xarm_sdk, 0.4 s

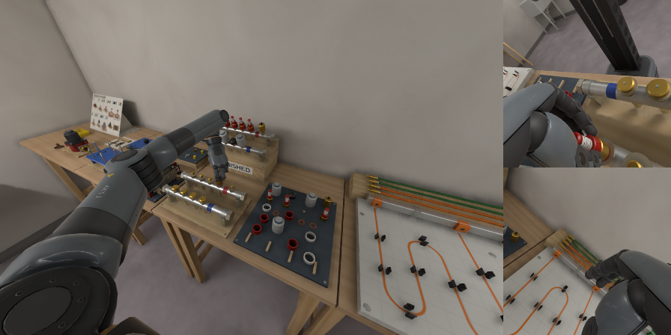R 402 -364 403, -1 0 -100, 100 0 -1, 96, tips 17 -13 122, 29 106 123, 6 107 125, -18 107 121. L 600 378 132, 6 6 -100, 66 75 9, 15, tips 16 -30 123, 25 -61 124, 6 -61 124, -14 -43 56. Base. Head 22 36. Camera 132 33 581, 75 30 -58, 37 -93 0
right.set_servo_cartesian([401.7, -364.5, 403.4, -179.6, 0.1, 90.0])
right.set_gripper_position(850)
right.move_thumb(16.9, -12.7, 121.9)
right.move_index(29.1, 106.0, 123.5)
right.move_middle(5.6, 107.0, 124.6)
right.move_ring(-18.0, 106.8, 121.1)
left.set_servo_cartesian([600.1, 378.1, 132.4, 174.9, 0.2, 138.8])
left.set_gripper_position(136)
left.move_thumb(16.3, -29.6, 123.3)
left.move_index(24.8, -61.5, 123.8)
left.move_middle(5.6, -61.5, 123.8)
left.move_ring(-13.5, -42.7, 56.2)
base.move(0.0, 0.0, 0.0)
head.move(22.0, 35.6)

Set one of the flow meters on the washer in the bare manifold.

right.set_servo_cartesian([401.2, -364.5, 403.5, -179.6, 0.1, 90.0])
left.set_servo_cartesian([602.2, 375.1, 131.7, 168.6, -0.3, 155.2])
left.set_gripper_position(156)
left.move_thumb(16.5, -28.7, 123.3)
left.move_index(24.9, -62.8, 124.1)
left.move_middle(5.6, -62.8, 123.9)
left.move_ring(-13.4, -42.3, 56.8)
base.move(-0.1, 0.0, 0.1)
